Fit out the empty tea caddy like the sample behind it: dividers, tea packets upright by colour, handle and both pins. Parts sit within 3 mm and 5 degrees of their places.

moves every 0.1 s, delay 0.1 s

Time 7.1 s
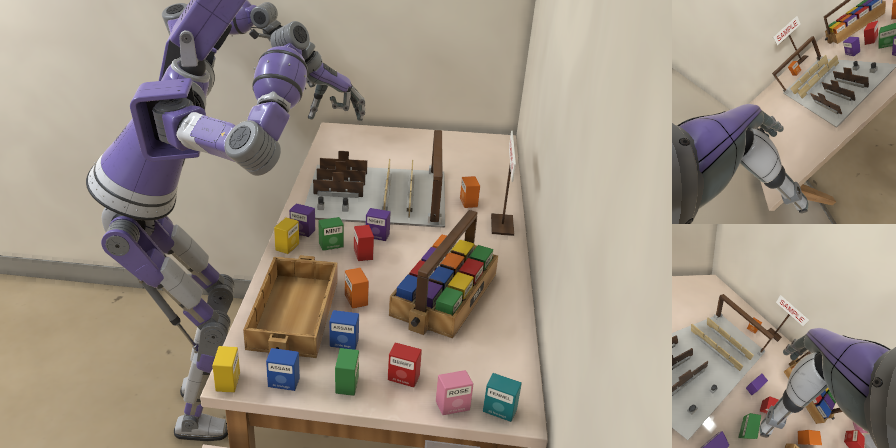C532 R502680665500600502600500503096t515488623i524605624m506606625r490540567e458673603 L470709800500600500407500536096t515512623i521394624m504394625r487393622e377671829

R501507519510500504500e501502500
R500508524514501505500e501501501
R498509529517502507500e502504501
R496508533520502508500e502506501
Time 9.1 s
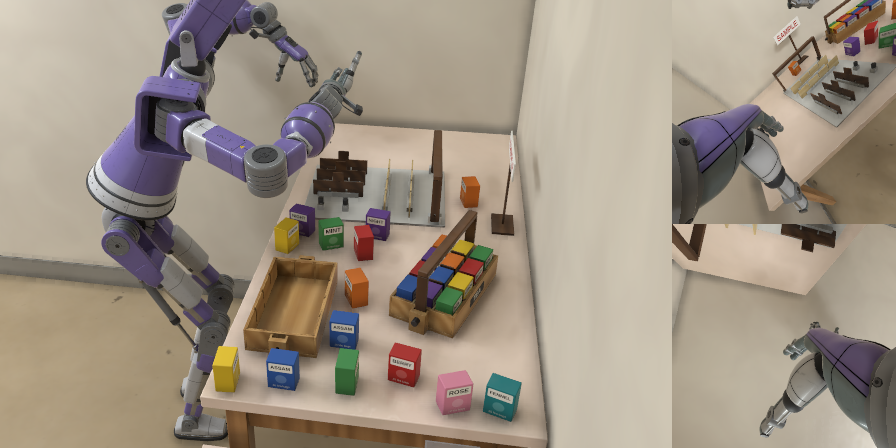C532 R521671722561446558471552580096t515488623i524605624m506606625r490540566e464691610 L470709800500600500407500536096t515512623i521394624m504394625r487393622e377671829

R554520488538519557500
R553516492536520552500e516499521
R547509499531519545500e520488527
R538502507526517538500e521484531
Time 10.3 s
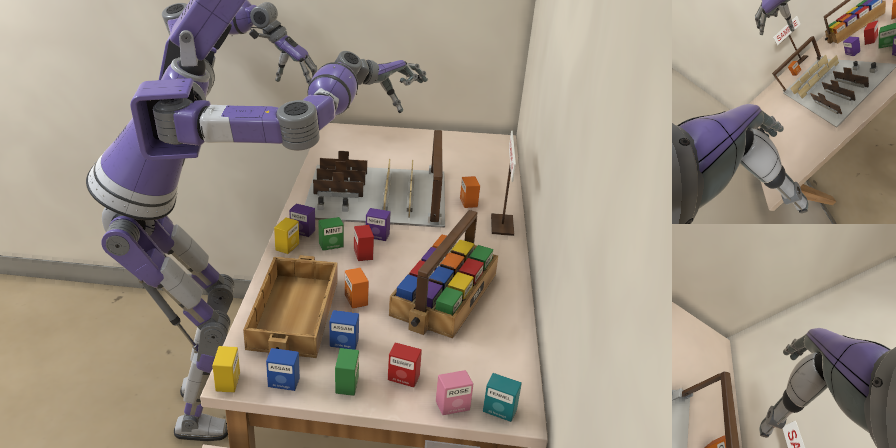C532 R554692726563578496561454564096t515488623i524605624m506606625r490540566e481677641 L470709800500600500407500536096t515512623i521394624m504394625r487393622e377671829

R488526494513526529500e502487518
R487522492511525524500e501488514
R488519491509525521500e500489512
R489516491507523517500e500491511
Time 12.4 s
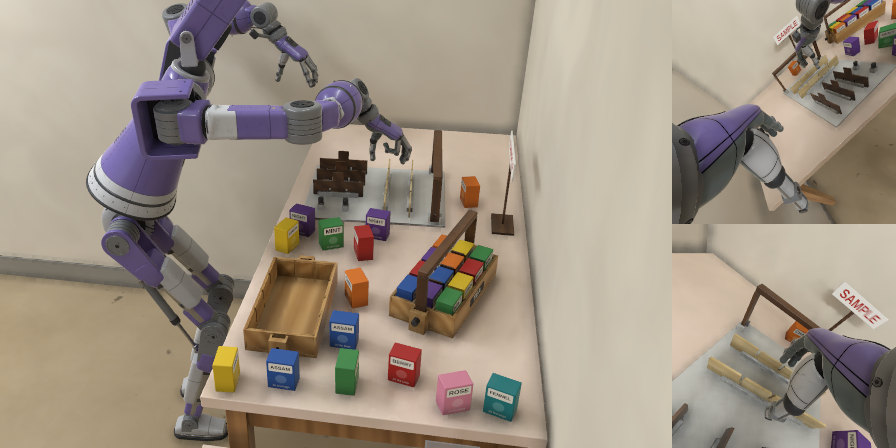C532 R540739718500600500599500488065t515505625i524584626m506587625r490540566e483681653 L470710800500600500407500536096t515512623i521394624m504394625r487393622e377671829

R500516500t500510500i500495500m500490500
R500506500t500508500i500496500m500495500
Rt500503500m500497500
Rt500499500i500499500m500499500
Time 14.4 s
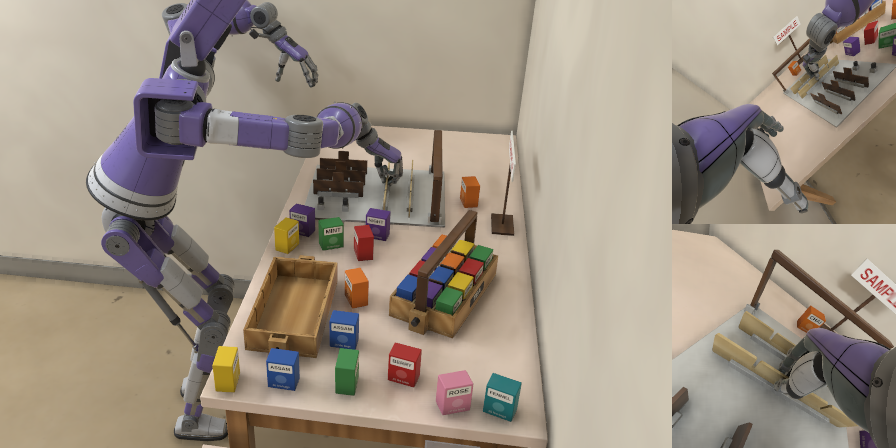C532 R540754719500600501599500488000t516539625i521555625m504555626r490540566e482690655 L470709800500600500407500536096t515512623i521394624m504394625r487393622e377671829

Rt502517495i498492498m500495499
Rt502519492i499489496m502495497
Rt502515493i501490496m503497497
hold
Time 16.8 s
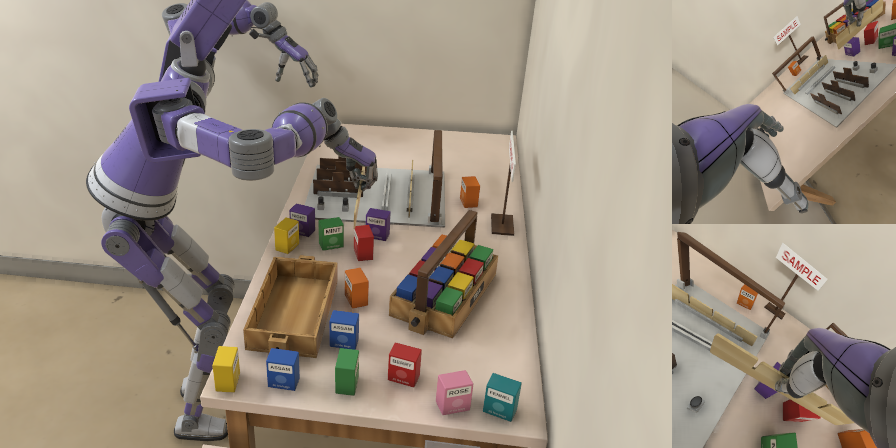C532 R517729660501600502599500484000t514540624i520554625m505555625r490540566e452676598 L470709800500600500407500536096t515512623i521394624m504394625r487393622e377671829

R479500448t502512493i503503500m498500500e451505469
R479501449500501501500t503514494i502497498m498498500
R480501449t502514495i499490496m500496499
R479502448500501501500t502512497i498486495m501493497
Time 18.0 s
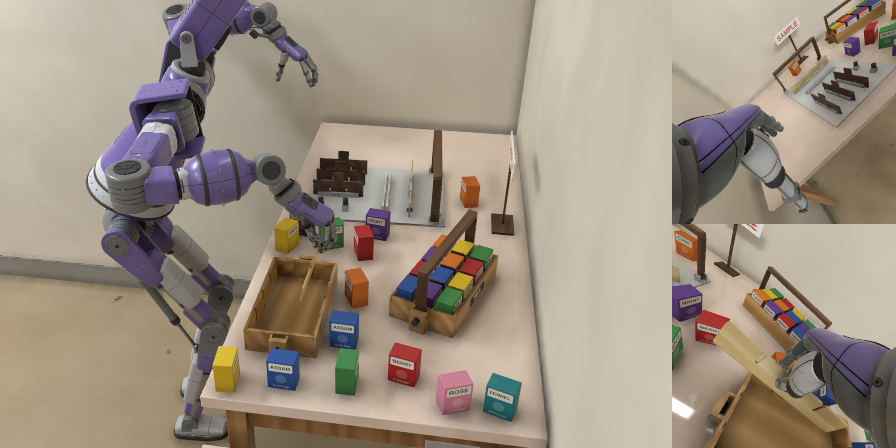C532 R490732593501600503598500480000t516544623i523557626m502557627r490540566e392685582 L470709800500600500407500536096t515512623i521394624m504394625r487393622e377671829

R483513457500501500500e480504504
R489515472
R494516487
R498511495
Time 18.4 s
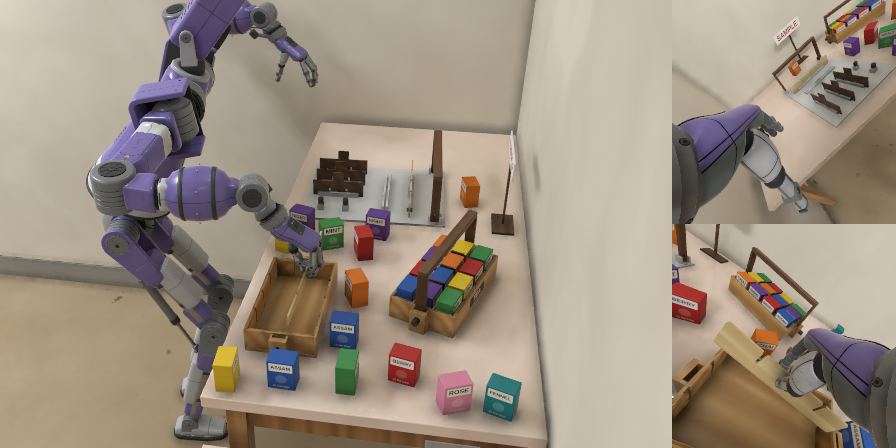C532 R485737581501600504598500479000t516544623i524557626m502557627r490540566e387686583 L470709800500600500407500536096t515512623i521394624m504394625r487393622e377671829

hold
hold
R500500501
R500498501
R500491500
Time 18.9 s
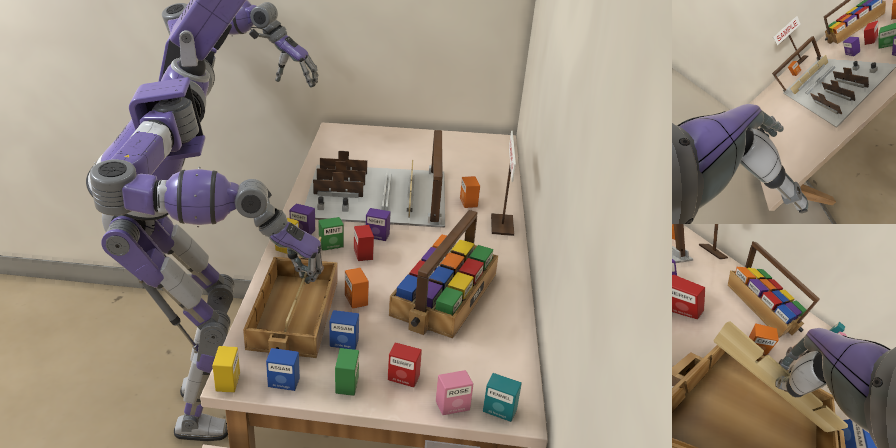C532 R485739580501600503598500479000t516544623i524557626m502557627r490540566e386686583 L470709800500600500407500536096t515512623i521394624m504394625r487393622e377671829

R500484500
R499488501497499498500
R498497502493498494500
R497505502489496491500
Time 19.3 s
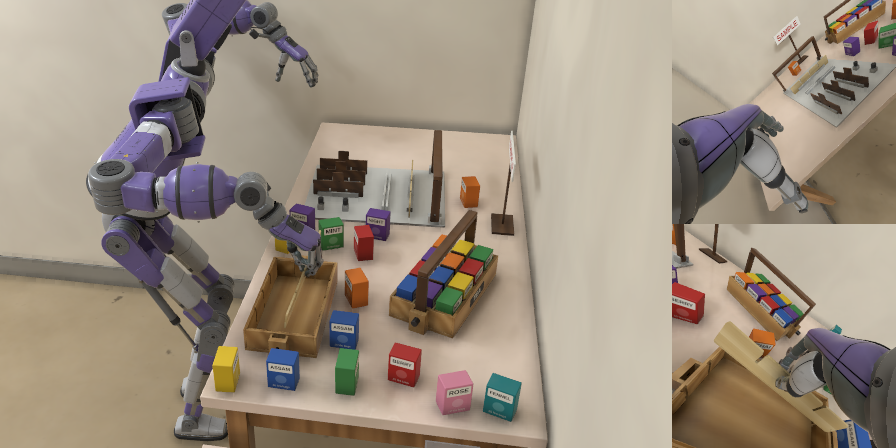C532 R485735580502600502598498480000t516544623i524557626m502557627r490540566e385686584 L470709800500600500407500536096t515512623i521394624m504394625r487393622e377671829

R496509502487495489500e481508506
R497511502490496492500
R499511502495497495500
R500507501
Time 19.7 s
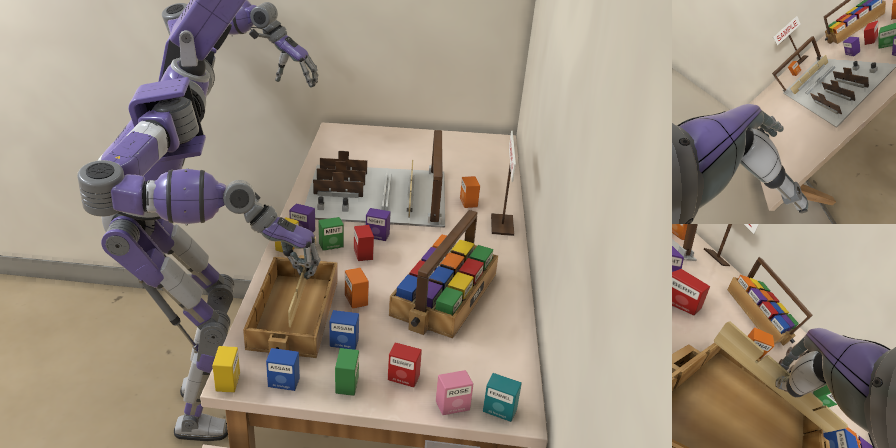C532 R484738580515598486598483487000t516544623i524557626m502557627r490540566e379688586 L470709800500600500407500536096t515512623i521394624m504394625r487393622e377671829

hold
hold
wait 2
R500501500
R500503500500500501500
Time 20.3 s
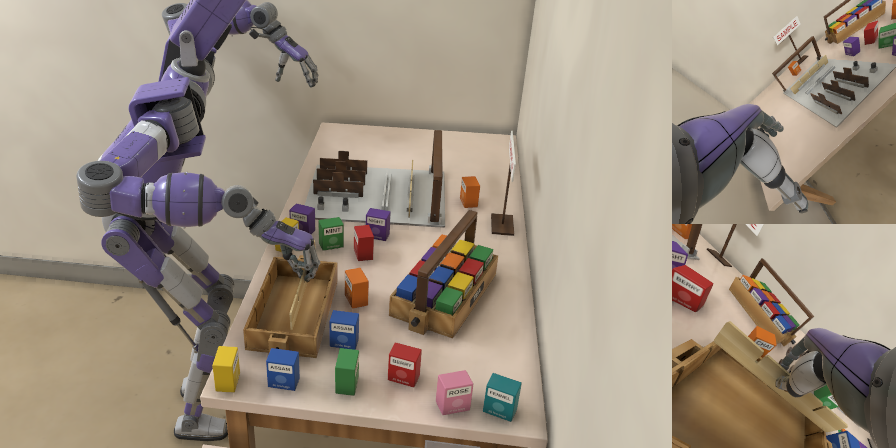C532 R484740581517597485597481489000t516544623i524557626m502557627r490540566e378688586 L470709800500600500407500536096t515512623i521394624m504394625r487393622e377671829

R500505499
R500506500
R500506500
R499505499
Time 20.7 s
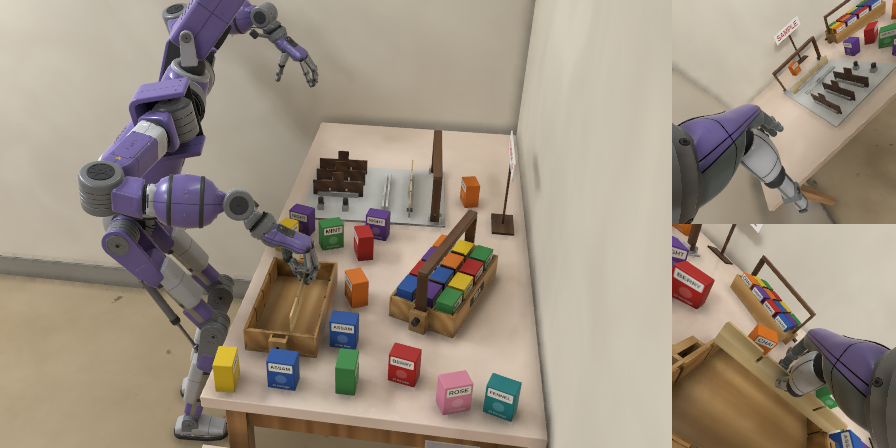C532 R484742580516598485598482489000t516544623i524557626m502557627r490540566e378688586 L470709800500600500407500536096t515512623i521394624m504394625r487393622e377671829

R499504499
R500503499
R500502500499500500500
R500503500498500501500
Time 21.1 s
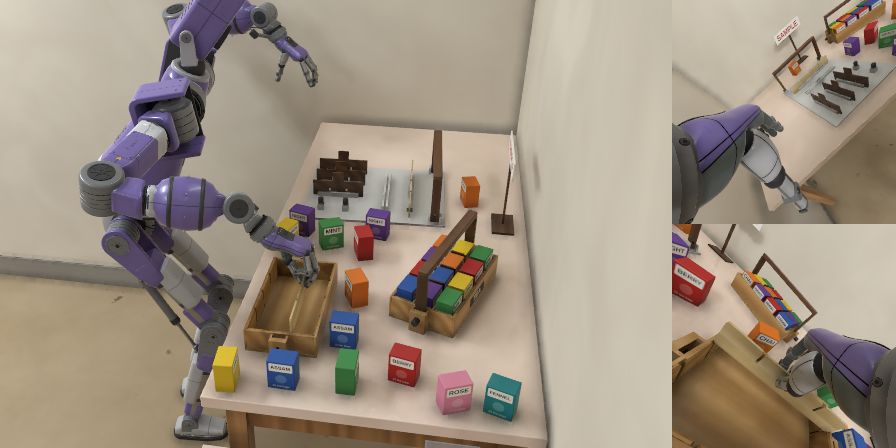C532 R484743580516597485598482489000t516544623i524557626m502557627r490540566e379688586 L470709800500600500407500536096t515512623i521394624m504394625r487393622e377671829

R500503501498500501500
R500503501498500500500
R500503501
R500504501499500500500
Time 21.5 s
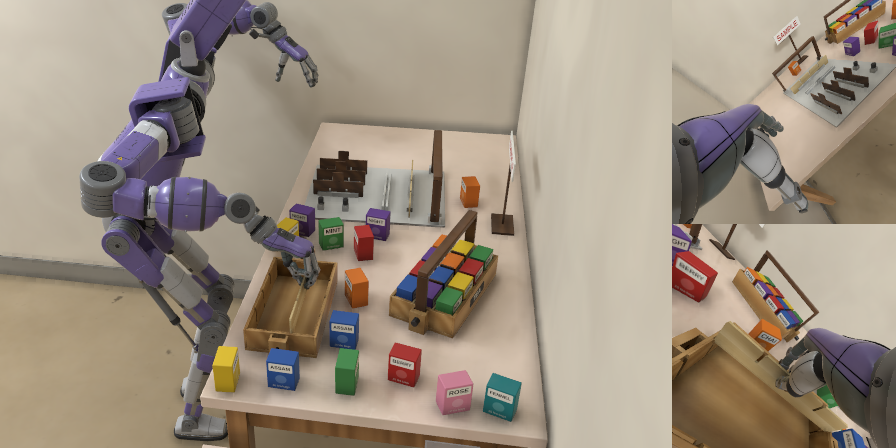C532 R484745580516597482598482489000t516544623i524557626m502557627r490540566e379689586 L470709800500600500407500536096t515512623i521394624m504394625r487393622e377671829

R500505500
R500505500
R500505500
R500505500
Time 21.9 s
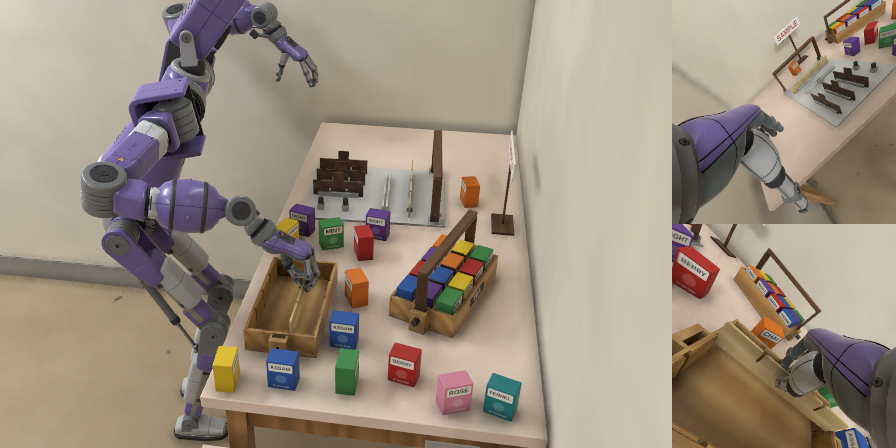C532 R484747580516597482598482489000t516544623i524557626m502557627r490540566e379689586 L470709800500600500407500536096t515512623i521394624m504394625r487393622e377671829

R500505500
R500505500
R500505500
R500505500
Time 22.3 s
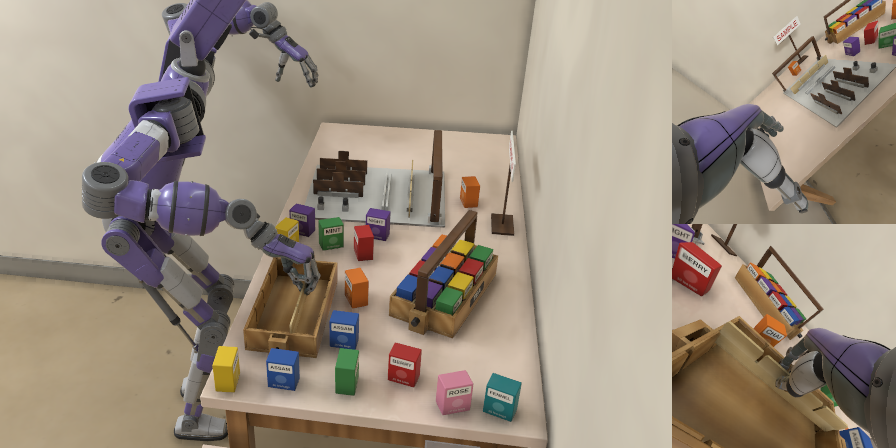C532 R484749580516597482598482489000t516544623i524557626m502557627r490540566e380689586 L470709800500600500407500536096t515512623i521394624m504394625r487393622e377671829

R500505500
R500505500
R500505500
R500505500
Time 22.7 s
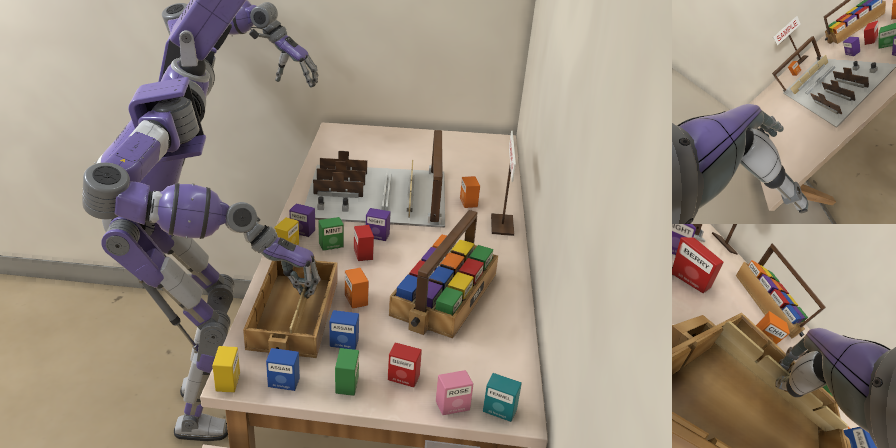C532 R484752580516597482598482489000t516544623i524557626m502557627r490540566e380689585 L470709800500600500407500536096t515512623i521394624m504394625r487393622e377671829

R500505500e502503500
R500505500e501506501
R500505500e502503500
R500505500e503502500
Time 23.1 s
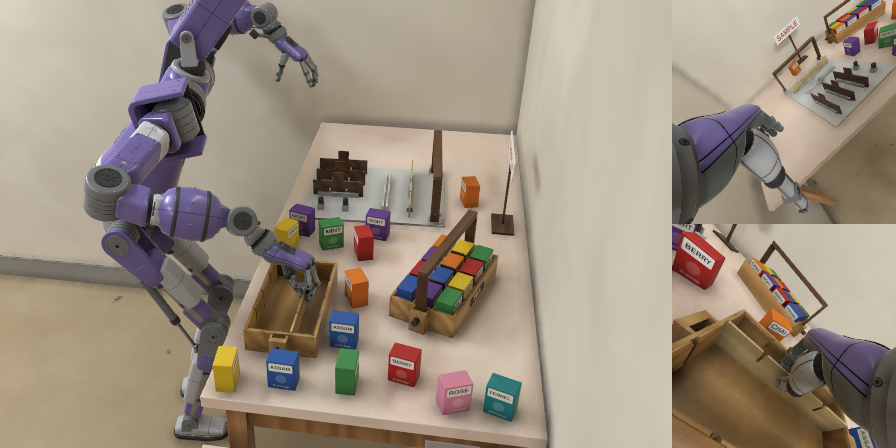C532 R484754580516597482598482489000t516544623i524557626m502557627r490540566e381691585 L470709800500600500407500536096t515512623i521394624m504394625r487393622e377671829

R500505500
hold
hold
Rt501510496i498491497m501495497
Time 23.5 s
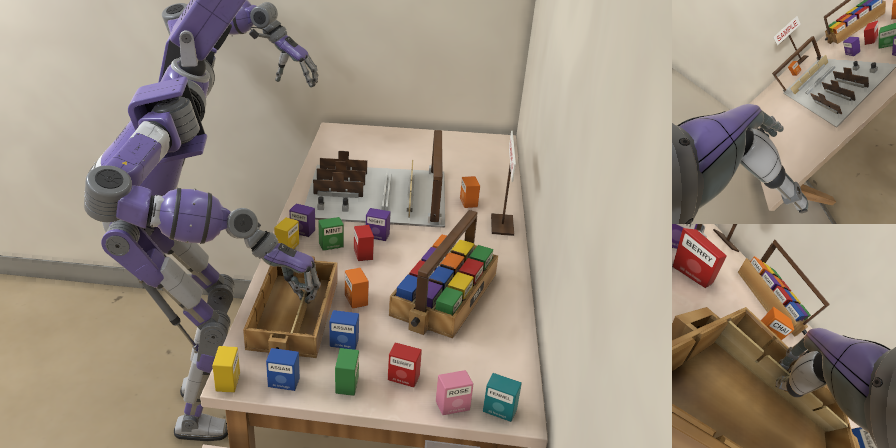C532 R484755580516597482598482489000t516544623i524557626m502557627r490540566e381691585 L470709800500600500407500536096t515512623i521394624m504394625r487393622e377671829

R500500500t500504499i499497499m500498499
R500499500t500499500i500501500m500501500
R500497500t500498500i500501500m500501500
R500489500t500498500i500502500m500502500
R501479501t500498500i500502500m499502500
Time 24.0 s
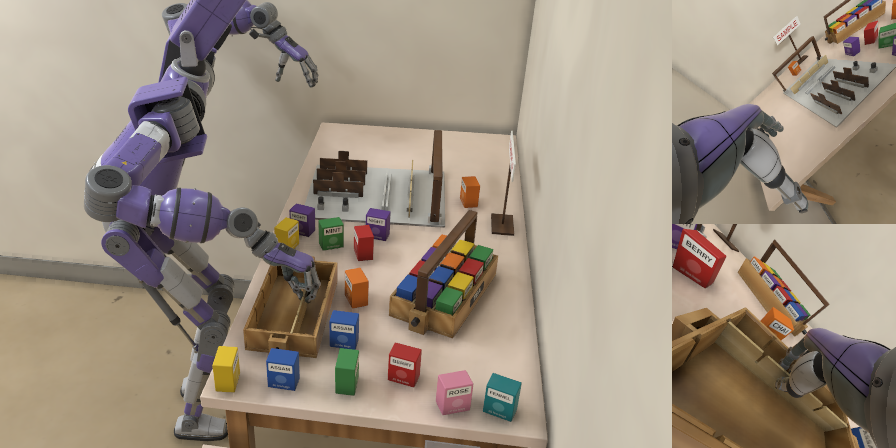C532 R484754580516597482598482489003t516542624i523559626m502559627r490540566e381691585 L470709800500600500407500536096t515512623i521394624m504394625r487393622e377671829

R504474506t500493500i500505500m500505500
R508475514501500501500t500487500i500509499m502509499
R516480527502500502500t499482501i500514500m502514499
R524484539502500502500t499485501i500510500m503510499
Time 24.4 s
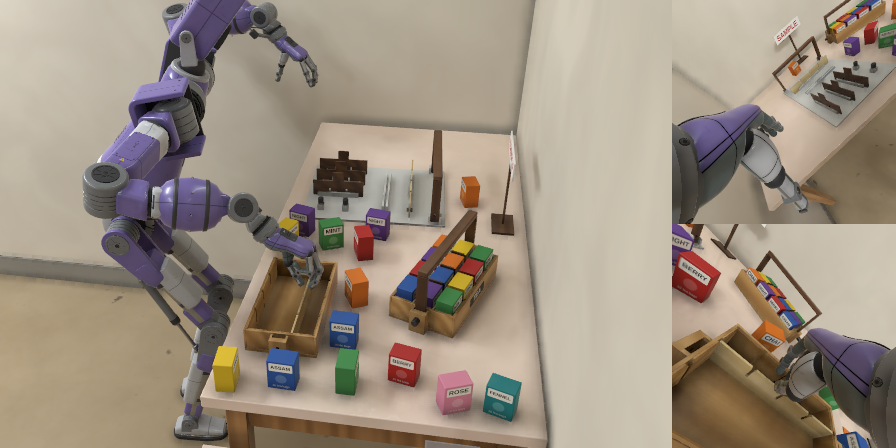C532 R486745583515597482598482489013t516536624i523564626m502564627r490540566e381689585 L470709800500600500407500536096t515512623i521394624m504394625r487393622e377671829

R527489544502500502500i500505500e539498492
R528492548t500496500
R528495548502500501500m501500500
R527497546502500502500
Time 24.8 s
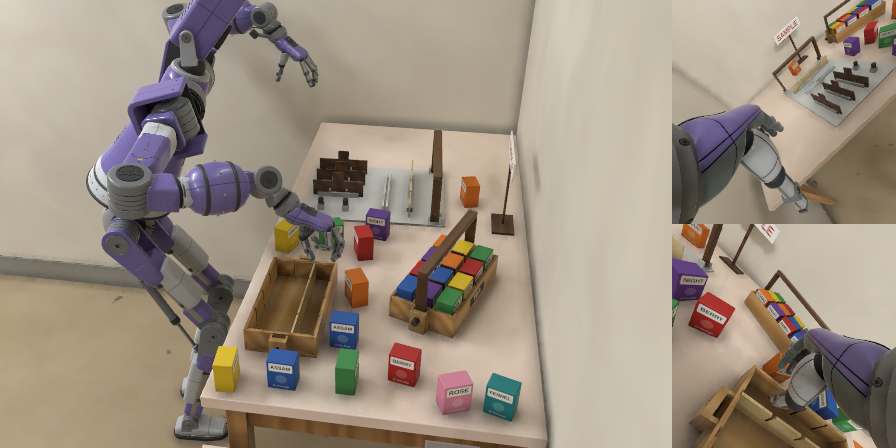C532 R496739602513598485598485489037t515521625i523573626m505574626r490540566e397687582 L470709800500600500407500536096t515512623i521394624m504394625r487393622e377671829

R527498547502500502500
R527498547502500502500
R528498547502500501500
R528499548502500501500e557487518
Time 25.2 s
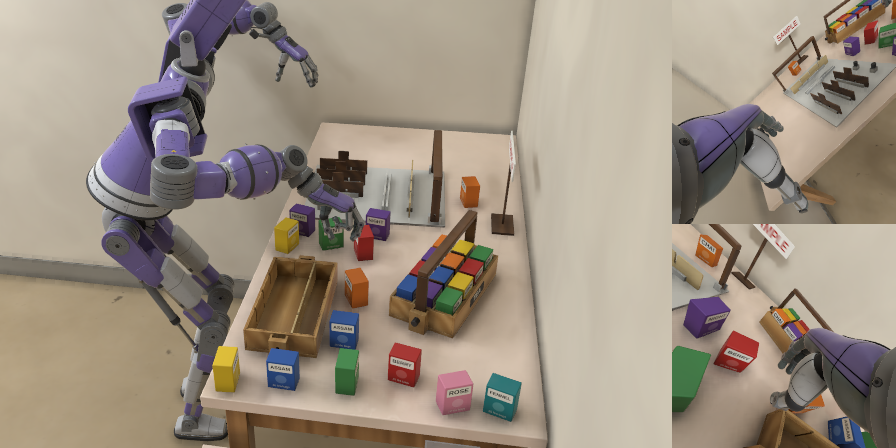C532 R508738622510599488599489488038t515521624i523573626m506573626r490540566e421681583 L470709800500600500407500536096t515512623i521394624m504394625r487393622e377671829

R527500547502500502500e554486522
R527500546502500502500
R528500547502500501500
R528500547502499501500
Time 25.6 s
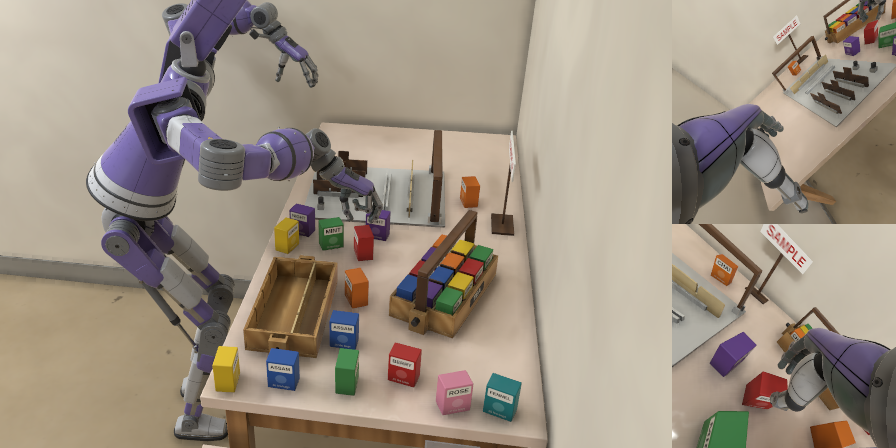C532 R521738645507599491599492487038t515521624i523573626m506573626r490540566e450676596 L470709800500600500407500536096t515512623i521394624m504394625r487393622e377671829

R527502548502499502500
R527502547502500501500e538496538
R527502546502500501500e534496540
R528501547502500501500
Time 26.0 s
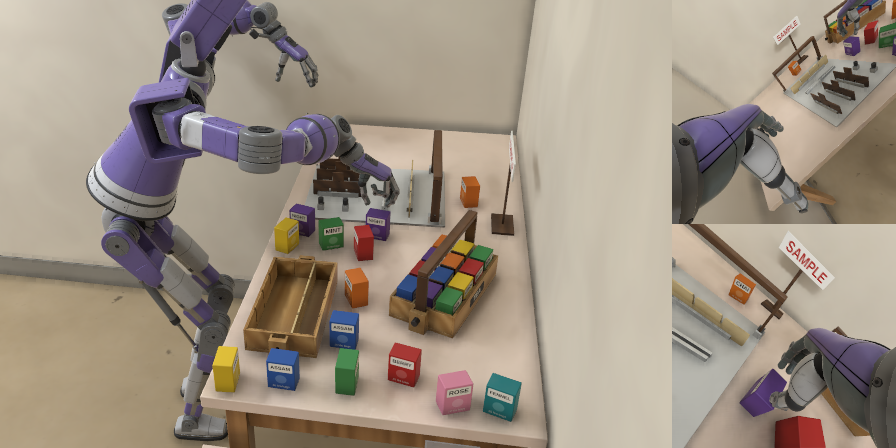C532 R531739663504600493599495488038t515521624i523573626m506573626r490540566e463675608 L470709800500600500407500536096t515512623i521394624m504394625r487393622e377671829

R527503547502500501500
R527504546502500501500
R527504546502500501500e522506548
R527506547502500501500e518505550
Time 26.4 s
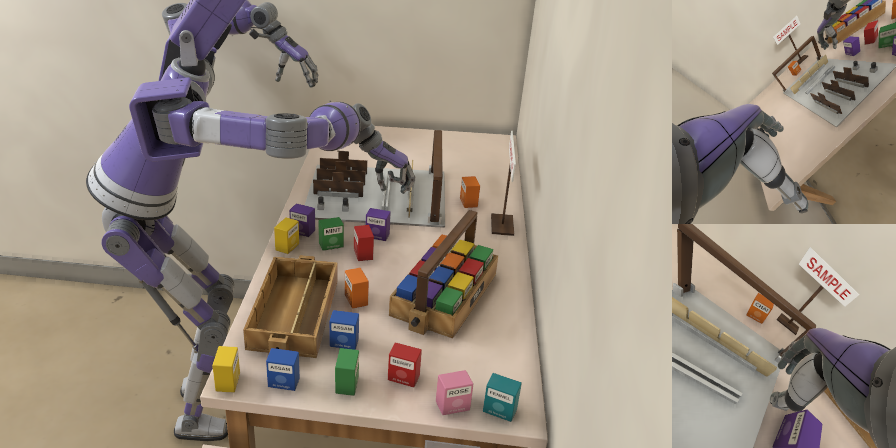C532 R543740684502600496599498487038t515521624i523573626m506573626r490540566e476676627 L470709800500600500407500536096t515512623i521394624m504394625r487393622e377671829

R526508544502500501500
R525510542
R518513529501500500500
R509515515
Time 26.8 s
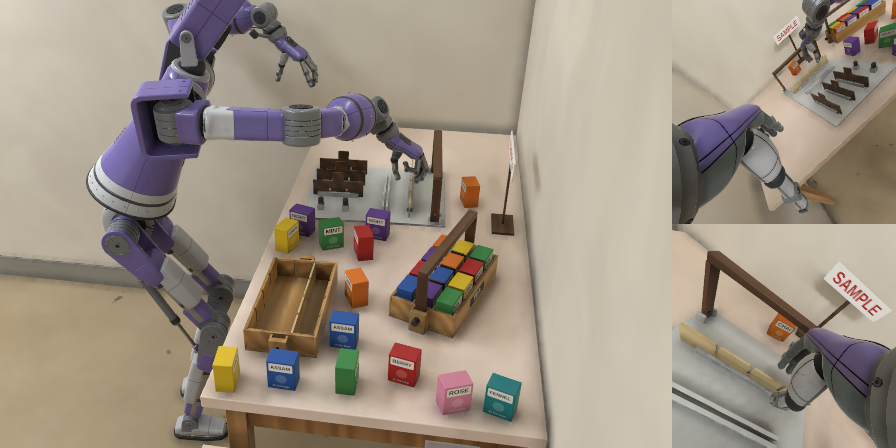C532 R554743704499600499599501487038t515521624i523573626m506573626r490540566e482680650 L470709800500600500407500536096t515512623i521394624m504394625r487393622e377671829

R504510505501500499500
hold
hold
hold
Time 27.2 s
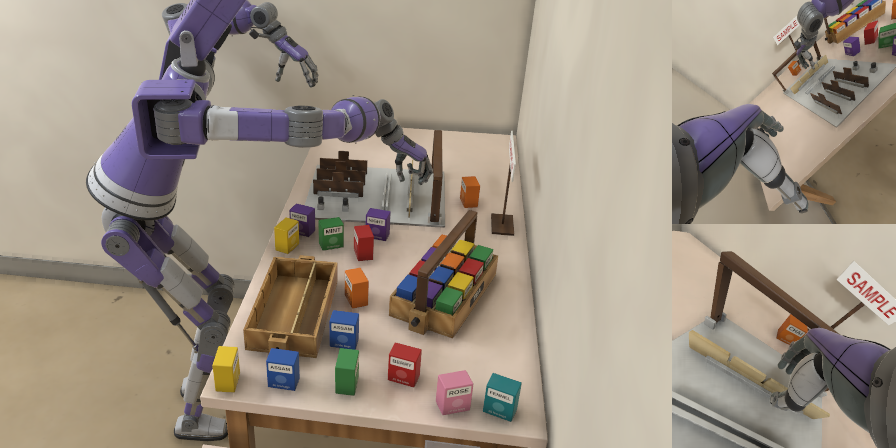C532 R557747708499600500599501487038t515521624i523573626m506573626r490540566e483684656 L470709800500600500407500536096t515512623i521394624m504394625r487393622e377671829

hold
R500500499
R500500499
R500500499
hold
